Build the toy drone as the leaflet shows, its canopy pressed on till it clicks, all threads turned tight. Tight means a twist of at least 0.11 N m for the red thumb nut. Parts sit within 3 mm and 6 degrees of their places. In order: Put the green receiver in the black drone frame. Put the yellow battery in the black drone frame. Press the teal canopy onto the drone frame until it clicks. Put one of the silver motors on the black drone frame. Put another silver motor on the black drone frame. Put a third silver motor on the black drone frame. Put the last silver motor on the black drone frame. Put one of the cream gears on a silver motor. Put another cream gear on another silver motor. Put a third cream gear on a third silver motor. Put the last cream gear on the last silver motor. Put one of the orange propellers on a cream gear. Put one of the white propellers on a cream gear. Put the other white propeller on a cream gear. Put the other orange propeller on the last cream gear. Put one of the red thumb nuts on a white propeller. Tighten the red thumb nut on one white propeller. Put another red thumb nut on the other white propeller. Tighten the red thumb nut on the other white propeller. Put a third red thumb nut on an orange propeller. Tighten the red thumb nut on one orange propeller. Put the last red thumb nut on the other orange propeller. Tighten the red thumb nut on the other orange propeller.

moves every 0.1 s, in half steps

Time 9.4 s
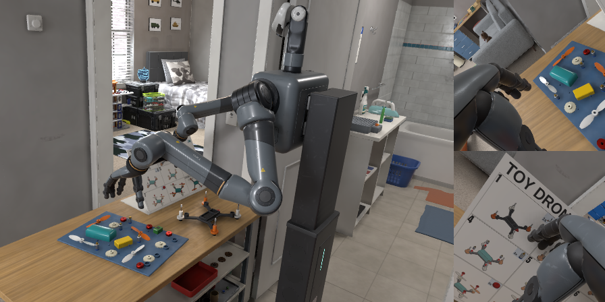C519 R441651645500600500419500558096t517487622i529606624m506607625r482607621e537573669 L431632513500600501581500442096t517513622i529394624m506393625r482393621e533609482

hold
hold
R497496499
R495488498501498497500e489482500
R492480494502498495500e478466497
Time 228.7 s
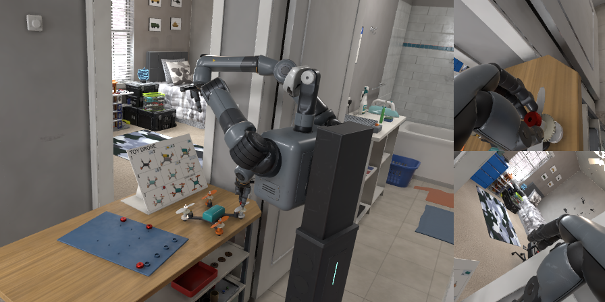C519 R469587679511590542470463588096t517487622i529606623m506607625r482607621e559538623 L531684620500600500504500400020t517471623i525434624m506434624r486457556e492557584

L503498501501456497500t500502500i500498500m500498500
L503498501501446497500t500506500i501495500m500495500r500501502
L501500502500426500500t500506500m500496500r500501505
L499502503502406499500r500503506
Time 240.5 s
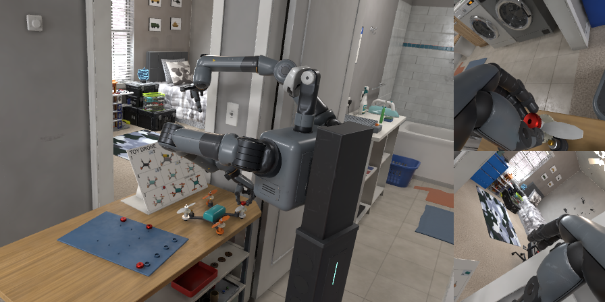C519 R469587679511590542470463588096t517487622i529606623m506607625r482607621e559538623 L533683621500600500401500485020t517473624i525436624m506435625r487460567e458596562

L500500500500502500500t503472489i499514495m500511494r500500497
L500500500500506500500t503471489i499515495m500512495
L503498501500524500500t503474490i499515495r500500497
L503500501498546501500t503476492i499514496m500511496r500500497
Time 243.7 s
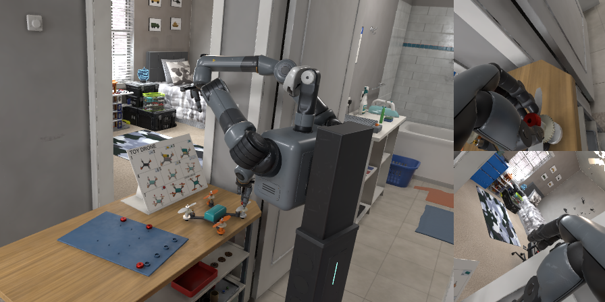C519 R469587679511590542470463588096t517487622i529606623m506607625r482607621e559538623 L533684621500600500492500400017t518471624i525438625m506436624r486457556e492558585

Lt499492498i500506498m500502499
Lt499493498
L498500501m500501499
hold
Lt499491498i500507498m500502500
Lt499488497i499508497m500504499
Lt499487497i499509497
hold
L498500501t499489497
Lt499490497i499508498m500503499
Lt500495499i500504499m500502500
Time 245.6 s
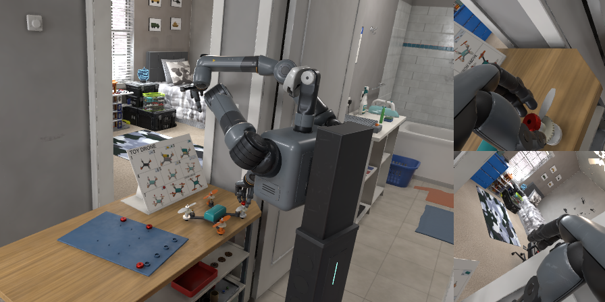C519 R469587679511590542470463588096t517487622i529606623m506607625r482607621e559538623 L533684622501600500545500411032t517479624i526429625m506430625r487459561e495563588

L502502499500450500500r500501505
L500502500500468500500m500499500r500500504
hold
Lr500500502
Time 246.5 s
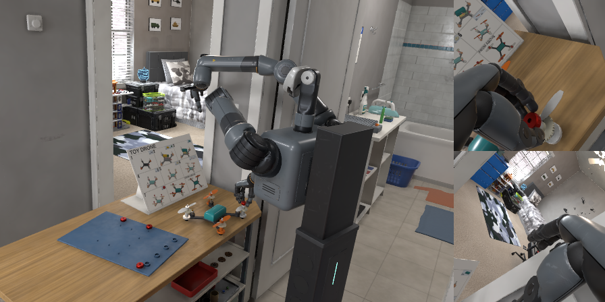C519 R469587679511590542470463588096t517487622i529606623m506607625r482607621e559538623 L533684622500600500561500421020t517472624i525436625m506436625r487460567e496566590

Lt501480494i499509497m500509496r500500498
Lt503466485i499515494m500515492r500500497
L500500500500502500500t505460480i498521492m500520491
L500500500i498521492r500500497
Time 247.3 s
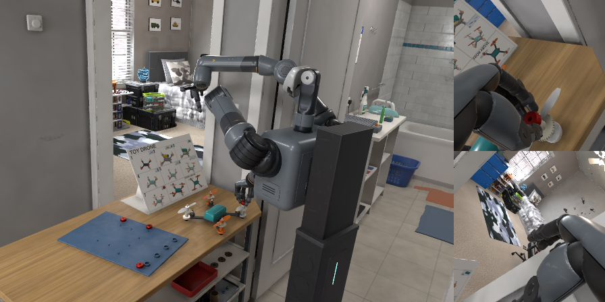C519 R469587679511590542470463588096t517487622i529606623m506607625r482607621e559538623 L533684622500600500552500415015t517468623i525436625m506437624r487460560e495565590

L499500498501534502500t504466484i498519492m500517492r500499497
L500500500498536501500t504468485i499519493m500516493
L500498500498538501500t503469486i499518493m500515493r500499498
L500498500500538500500r500499498
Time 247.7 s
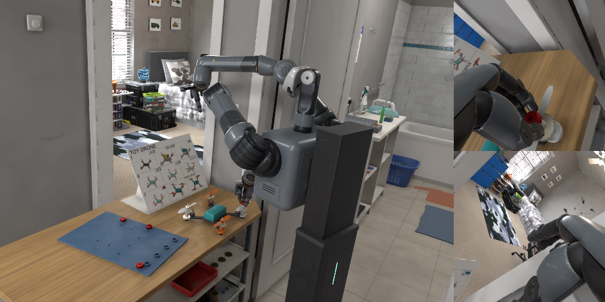C519 R469587679511590542470463588096t517487622i529606623m506607625r482607621e559538623 L533684622500600500527500404015t520468623i525436624m506438624r487458558e494562587

L501498497500538500500t501470487m500514494
L502498499498538501500t500470487i499517494m500513494r500499499
L500498500499536503500t499470487
L500498500501528502500e497488492
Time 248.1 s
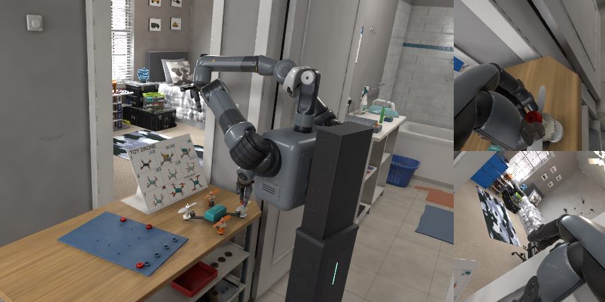C519 R469587679511590542470463588096t517487622i529606623m506607625r482607621e559538623 L533684621500600500500500400015t521468623i525435624m506438623r486457556e492559585

L499498498500520500500
L500498500500512500500
hold
Lt497470487
hold
L500500500
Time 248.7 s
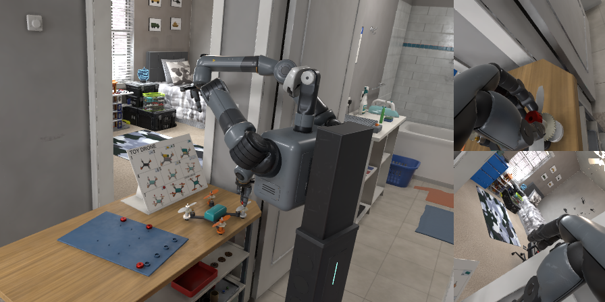C519 R469587679511590542470463588096t517487622i529606623m506607625r482607621e559538623 L533684621500600500494500400015t521468623i525435624m506438623r486457556e491558584

hold
Lt496470486i499518493
hold
L500498500500500500500t497484494i499509497m500506497
L501498502500498500500t501500500i500501500m500501500
L501498502500490500500t500501500i500499500m500499500
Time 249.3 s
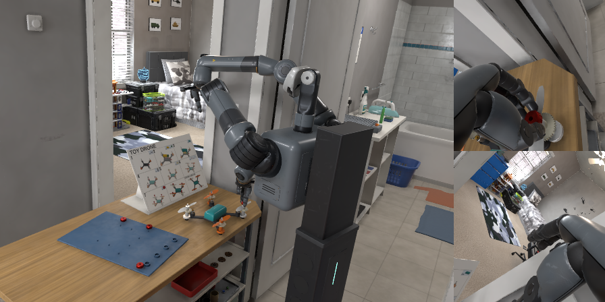C519 R469587679511590542470463588096t517487622i529606623m506607625r482607621e559538623 L533684621500600500495500400016t521469623i525435624m506438624r486457556e492558584

L501498502500476500500t500501500i500499500m500498500
L502500499502468499500t499501500i500498500m500498500
L502500499502466499500t500501500i500497500m500497500
L500500500499466498500t498507500i501494500m500492500r500501504
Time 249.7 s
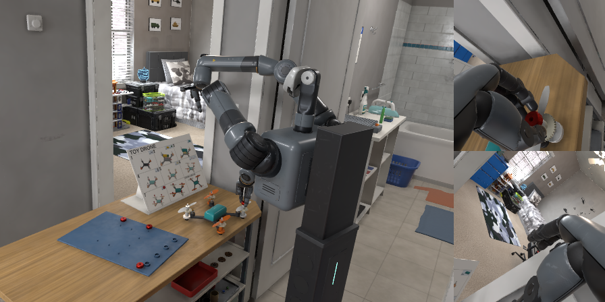C519 R469587679511590542470463588096t517487622i529606623m506607625r482607621e559538623 L533684621500600500513500401021t521471623i525433625m506435624r486457556e493560586

L500500500499468498500t497508500r500501505
L500500500500476500500t497505500i500498500m500496500r500500506
Lt498502500m500499501r500501506
L502500499500498500500
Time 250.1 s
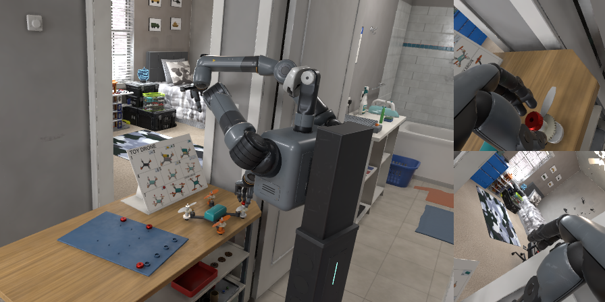C519 R469587679511590542470463588096t517487622i529606623m506607625r482607621e559538623 L533684622500600500534500406033t518478623i526428625m506428624r487458563e494562588

Lt499500500r500501504
hold
L501502502t499494500i500505500m500506500
L504502502t499489500i499511500m500511500
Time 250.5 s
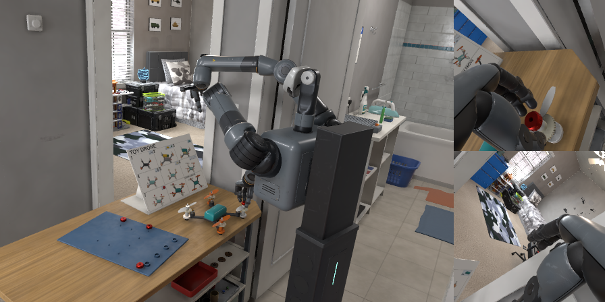C519 R469587679511590542470463588096t517487622i529606623m506607625r482607621e559538623 L533684622500600500534500406031t517477623i526429625m506429625r487459567e494562588

Lt500491500i499508500m500508500e509498504
L503500501500502500500t501490498i500505499m500505498r500500499
Lt503475491i499510496m500511494r500500497
L500500500500502500500t505462481i499518492m500518490
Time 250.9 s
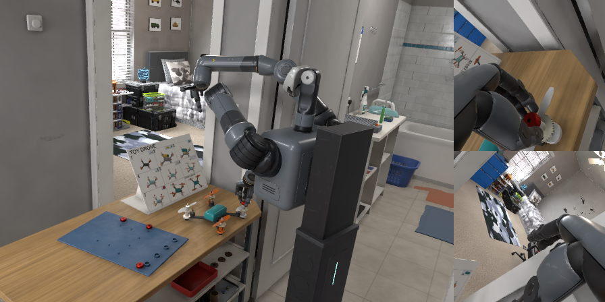C519 R469587679511590542470463588096t517487622i529606623m506607625r482607621e559538623 L534684622500600500533500406017t517470623i525437624m506436624r487459566e495562588

Lt505462480i498519492m500520490r500500497
Lt505461480i498521492m500522489r500500497
L500498500500506500500r500500497
L499498498500512500500t505462481r500500497
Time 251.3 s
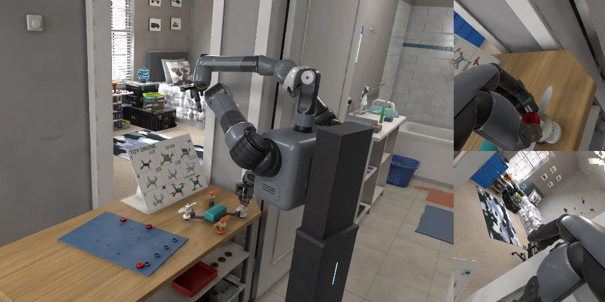C519 R469587679511590542470463588096t517487622i529606623m506607625r482607621e559538623 L534684622500600500531500405015t517468623i525437624m506436624r487459562e495562588

L499500498500520500500t505464482i498519492m500521490r500500497
L500498500501528502500t504466484i499518493m500519491
L500498500499534503500t503468486i499517494m500517493r500499497
L500500500498536501500t501470487i499516494m500516493
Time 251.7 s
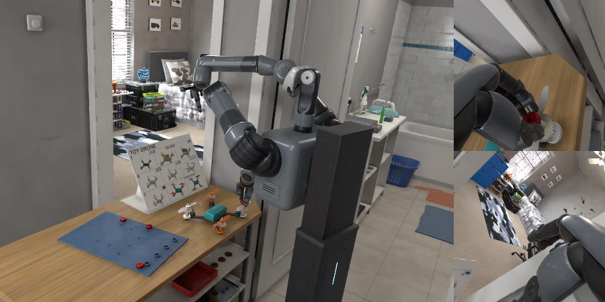C519 R469587679511590542470463588096t517487622i529606623m506607625r482607621e559538623 L533684622500600500512500401015t520469623i525437624m506437624r487459558e493559586

L499500498500530500500t500471487m500515493
L501500497500524500500t498472488i499515495m500513494r500499499
L502500499500516500500t497473489
Lt496472488i499516494
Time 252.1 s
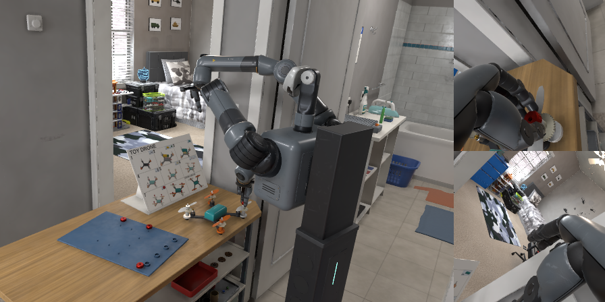C519 R469587679511590542470463588096t517487622i529606623m506607625r482607621e559538623 L533684621500600500494500400015t521468623i525436625m506438624r486458557e492558585

hold
hold
L500498500
Lt495471488i499517494m500513494
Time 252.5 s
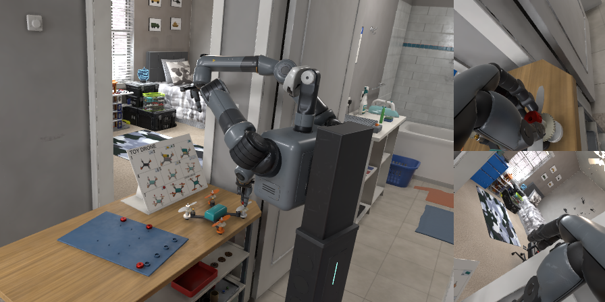C519 R469587679511590542470463588096t517487622i529606623m506607625r482607621e559538623 L533684621500600500494500400015t521468623i525436624m506438624r486457556e491558585

hold
Lt497478492i499513496m500510496
L501500502500492500500t499492498i500505499m500504499
L501500502500482500500t504500500i500499500m500499500
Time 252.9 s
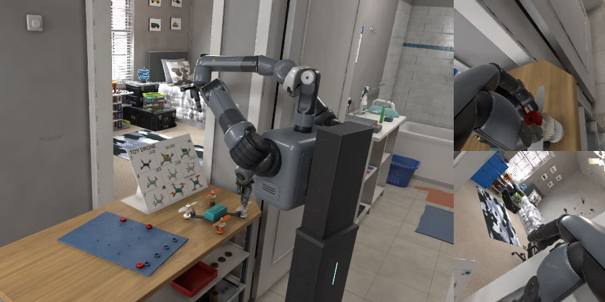C519 R469587679511590542470463588096t517487622i529606623m506607625r482607621e559538623 L533684621500600500497500400016t517469623i525435625m506438624r486457556e492558585

L501500502500478500500t504500500
L500498500500476500500t503500500i500498500m500498500
L502494499500478500500t502501500i500498500m500498500
L502490499500484500500t500505500i501495500m500493500r500501502
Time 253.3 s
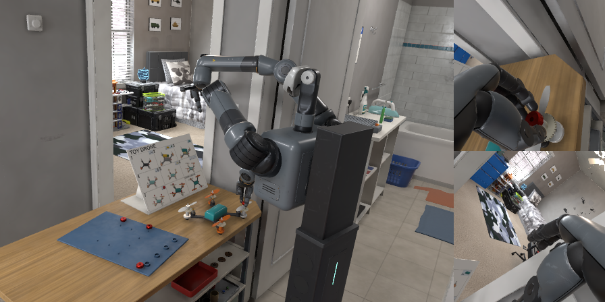C519 R469587679511590542470463588096t517487622i529606623m506607625r482607621e559538623 L533684621500600500514500401021t521472624i525433625m506436625r486457556e493559586

L500484500500490500500t498507500i501494500m500492500r500501505
L500480500t497506500i500497500m500494500r500501505
L500478500500498500500t497503500r500501506
L502480499r500501505
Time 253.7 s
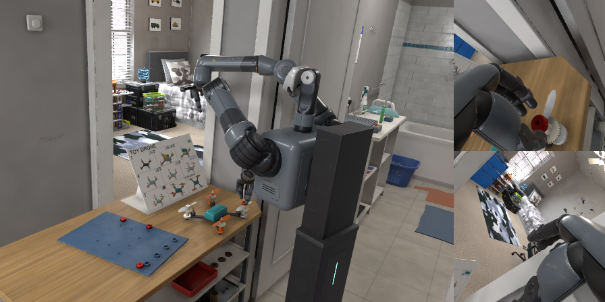C519 R469587679511590542470463588096t517487622i529606623m506607625r482607621e559538623 L533680622500600500519500402033t518478624i526428625m506428625r487459562e493556584

L502488499r500501504
Lt499500500
Lr500500501
Lr500500501
L499500498500496500500t500501500i500498500m500499500
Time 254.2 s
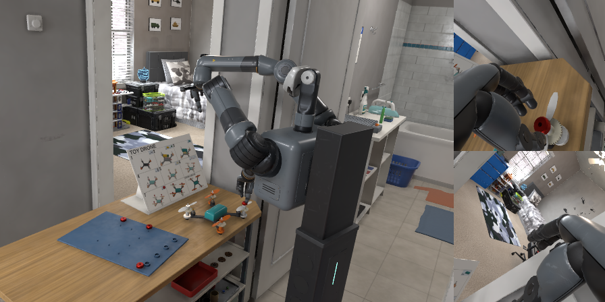C519 R469587679511590542470463588096t517487622i529606623m506607625r482607621e559538623 L534678622500600500519500402033t517478624i526429625m506428625r487460566e493555584

L494498490502474499500e505502504
L488496481502452499500e508508509
L485502476500434500500e508522516
L484512475499424498500e508536524
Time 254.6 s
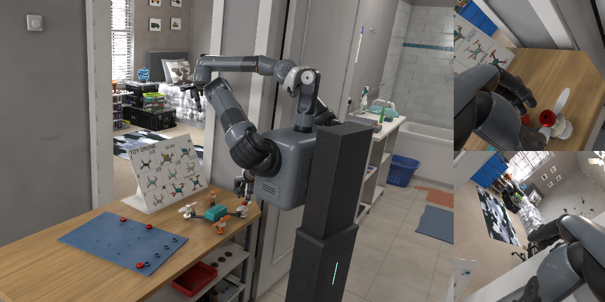C519 R469587679511590542470463588096t517487622i529606623m506607625r482607621e559538623 L531678618500600500550500413036t517479624i526427625m506427625r487460567e494557586

L482526476501424497500
L483536477502434499500
L490542485500462500500
L497538495498488501500
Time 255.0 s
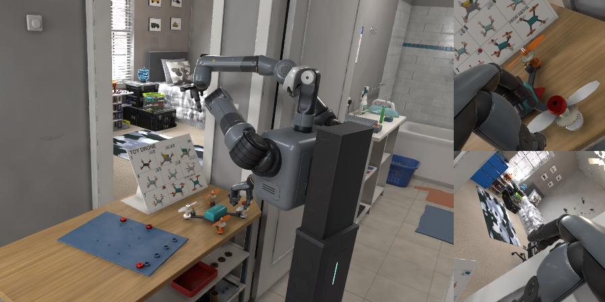C519 R469587679511590542470463588096t517487622i529606623m506607625r482607621e559538623 L528685613500600500583500444036t517479624i526427625m506427625r487460567e495568591

L500522500
L500506500
hold
hold
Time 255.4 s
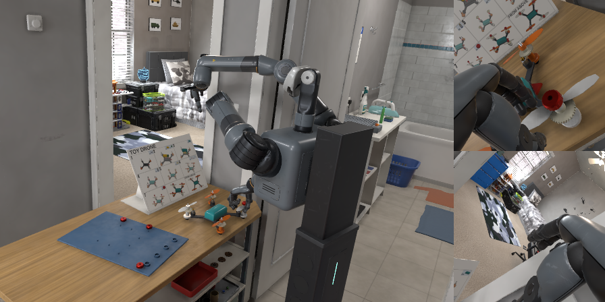C519 R469587679511590542470463588096t517487622i529606623m506607625r482607621e559538623 L528688613500600500583500445036t517479624i526427625m506427625r487460567e496570592

L503500498502488499500t500497500i500503500m500503500
L507500496502478499500t500495500i499505500m500505500
L507500496500480500500t500495500i499505500m500505500
L503500498500488500500t500495500i499506500m500505500
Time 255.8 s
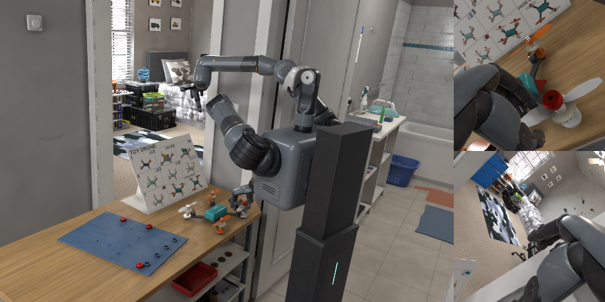C519 R469587679511590542470463588096t517487622i529606623m506607625r482607621e559538623 L529688613500600500590500456026t517475624i525432625m506432625r487460567e497572593

L502500499500494500500t500499500i500501500m500501500
Lt500496499i500503499m500503499r500500498
Lt500499500i500502500m500502500r500499500
Lt500499500i500502500r500499500
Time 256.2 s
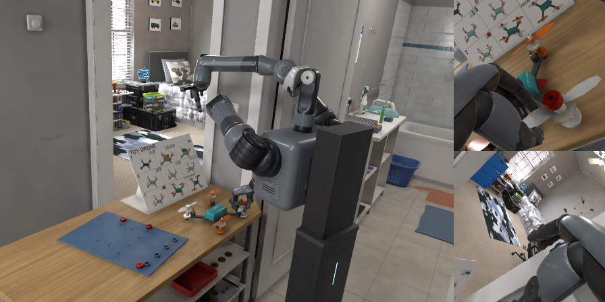C519 R469587679511590542470463588096t517487622i529606623m506607625r482607621e559538623 L529688613500600500590500457020t517472623i525435625m506435624r487459566e497573593

Lt500497499i500502499m500502499r500500498
Lt500499500i500500499m500499500r500501501
Li500499500m500499500
Lt500505501i500495501m500495501
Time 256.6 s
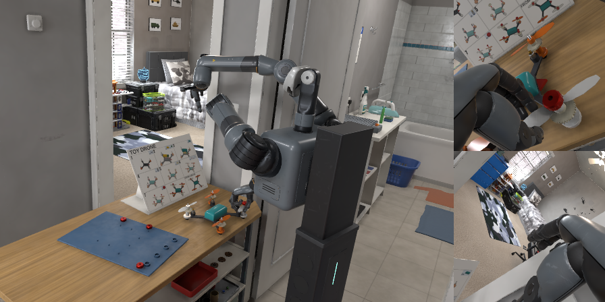C519 R469587679511590542470463588096t517487622i529606623m506607625r482607621e559538623 L529688613500600500590500457019t517471623i525435624m506435624r487460567e497573593

Lt500507500i501493501m500493500
hold
Lm500497500
L500498500
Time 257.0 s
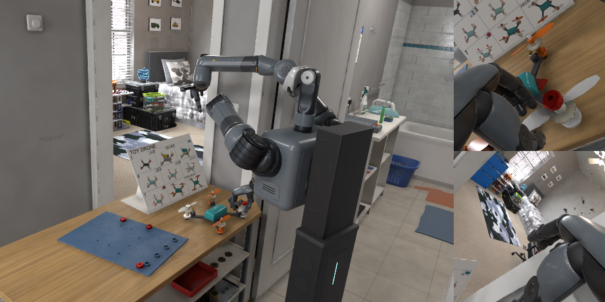C519 R469587679511590542470463588096t517487622i529606623m506607625r482607621e559538623 L529688613500600500590500457032t517477623i526429625m506428624r487460567e497573593

L500492500
L500484500
L502476499
L502472499
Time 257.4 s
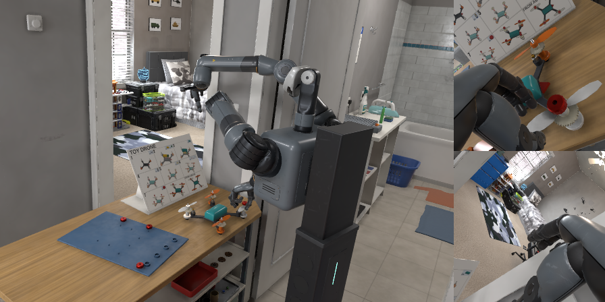C519 R469587679511590542470463588096t517487622i529606623m506607625r482607621e559538623 L529684613500600500590500457032t517478623i526429625m506428625r487460567e496570592

L500474500
L500478500
L502486499
hold
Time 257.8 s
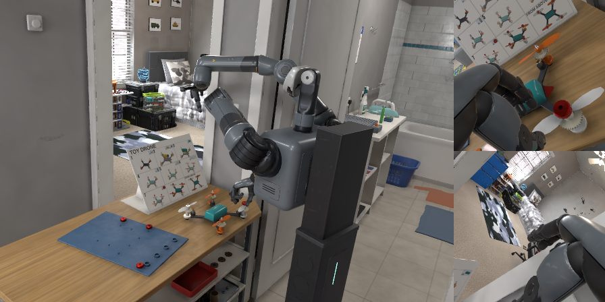C519 R469587679511590542470463588096t517487622i529606623m506607625r482607621e559538623 L529680613500600500590500457032t517478623i526429625m506428625r487460567e495567590

L500500500
hold
L500504500t500502500i500498500m500498500
L497516499
L497530499i500499500m500499500
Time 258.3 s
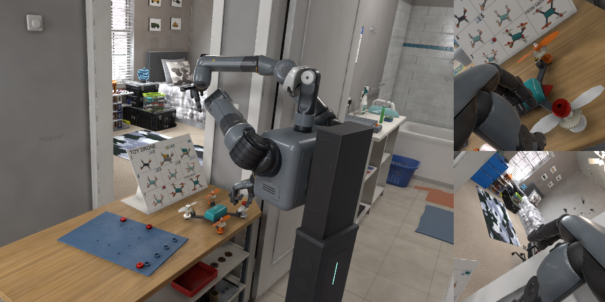C519 R469587679511590542470463588096t517487622i529606623m506607625r482607621e559538623 L529681613500600500590500457035t517479623i526427625m506427625r487460567e495568591

L498534501
L500532500
L500520500
hold
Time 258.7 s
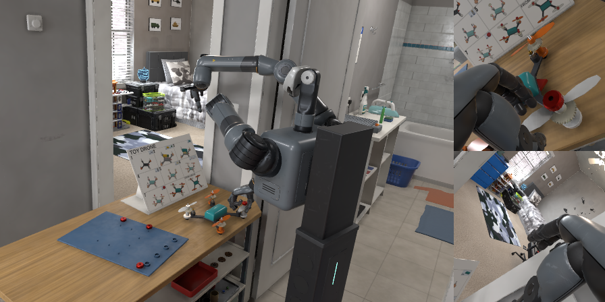C519 R469587679511590542470463588096t517487622i529606623m506607625r482607621e559538623 L529688613500600500590500457036t517479623i526427625m506427625r487460567e497573593

hold
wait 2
L497500502500514500500t500496501i499506500m500505500
L492500503500524500500
L492498503500522500500t500496500i499506500m500505500
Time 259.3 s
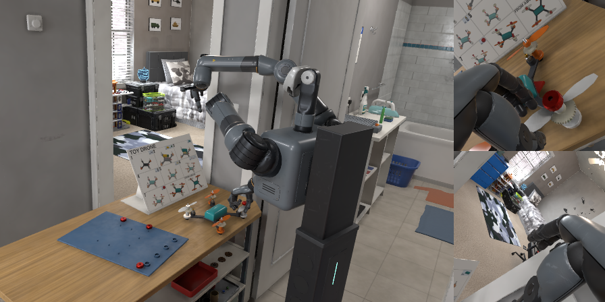C519 R469587679511590542470463588096t517487622i529606623m506607625r482607621e559538623 L528688613500600500586500449029t517477624i525431625m506431625r487460567e496571592

L497498502500514500500t500495500i500504500m500505500
L498500501500506500500t500496499i500502499m500502499r500500499
Lt500499500i500501500m500502500
Lt500499500i500501500m500501500
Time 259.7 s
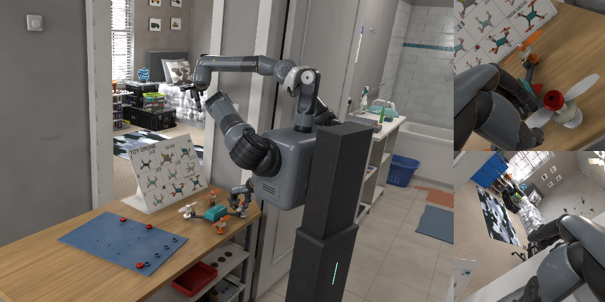C519 R469587679511590542470463588096t517487622i529606623m506607625r482607621e559538623 L527688613500600500583500444021t517472623i525435624m506434624r487460567e496570592

Lt500496499i500503500m500503500r500499498
Lt500499500i500501500m500501500r500500501
Li500499500r500500501
Lm500499500
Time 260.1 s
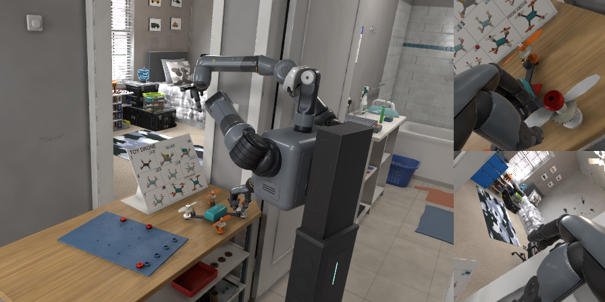C519 R469587679511590542470463588096t517487622i529606623m506607625r482607621e559538623 L527688613500600500583500444018t517471623i525436625m506436624r487460567e496570592

hold
Lt500503500i500497500m500496500
Lt500506500i501493500m500493500
hold
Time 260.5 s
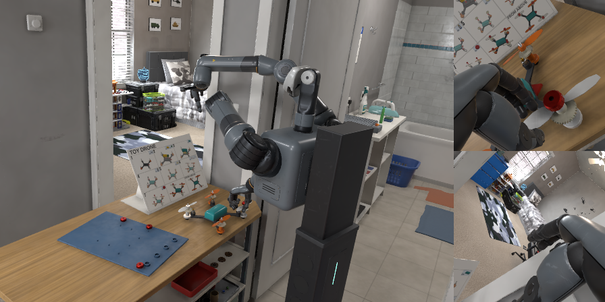C519 R469587679511590542470463588096t517487622i529606623m506607625r482607621e559538623 L527688613500600500583500444028t517475624i526431625m506431624r487460567e496570592

Lt500504500
L500498500i500499500e489506497
L500492500e487502494
L500484500e491492494
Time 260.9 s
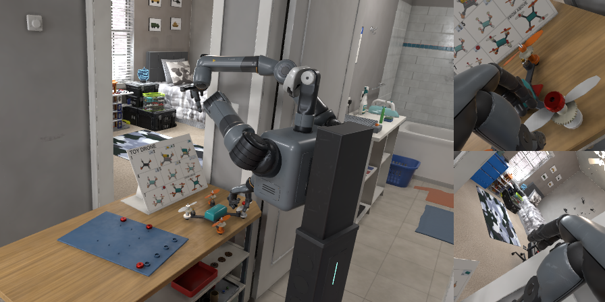C519 R469587679511590542470463588096t517487622i529606623m506607625r482607621e559538623 L527686613500600500583500444033t517478623i526428625m506429624r487460567e494570591

L500476500
L502472499
L501472497
L500476500
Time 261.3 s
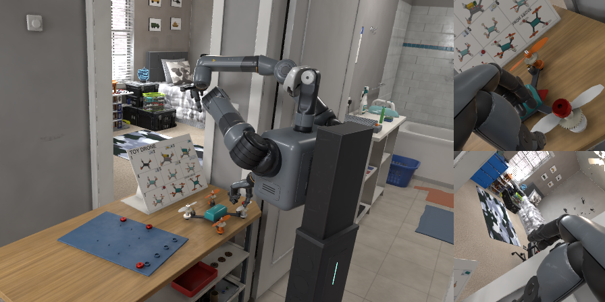C519 R469587679511590542470463588096t517487622i529606623m506607625r482607621e559538623 L527680613500600500583500444033t517478623i526428625m506429624r487460567e493566589

L500488500
hold
hold
L488488496500498500500m500499500
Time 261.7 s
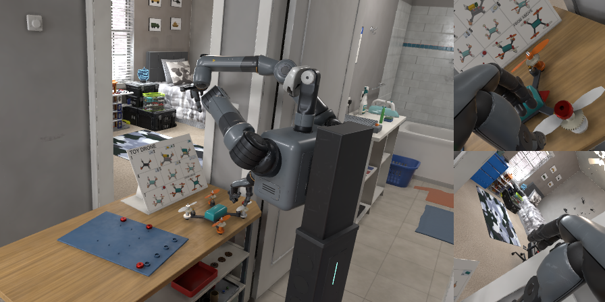C519 R469587679511590542470463588096t517487622i529606623m506607625r482607621e559538623 L527679613500600500583500444033t517478623i526428625m506429624r487460567e492565588

L472478489500494500500
L449480483500488500500
L427486475500480500500
L407492469500472500500
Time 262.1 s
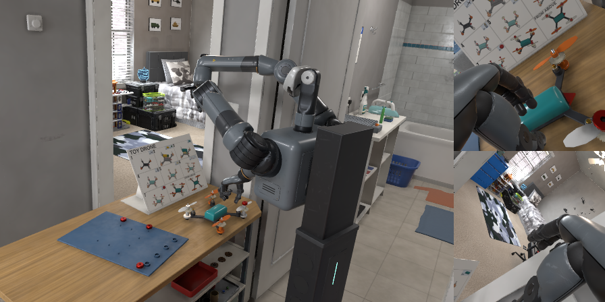C519 R469587679511590542470463588096t517487622i529606623m506607625r482607621e559538623 L514675609500600500589500454033t517478623i526428625m506428624r487460567e485560582

L393496466500466500500
L388500462500462500500
L388504462500462500500
L388508462498462501500
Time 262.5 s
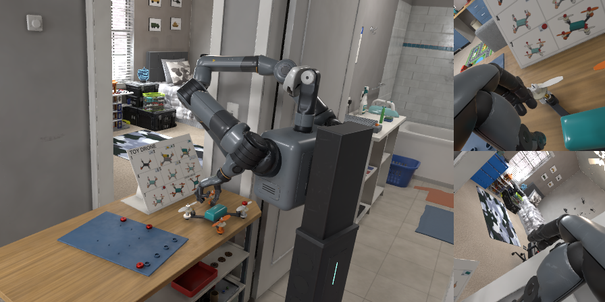C519 R469587679511590542470463588096t517487622i529606623m506607625r482607621e559538623 L490676600501600500598499481033t517478623i526428625m506428624r487460567e472558569

L388510462498462501500
L391512462501462502500
L391514462501462502500e442534419
L390518460500462500500e432560399
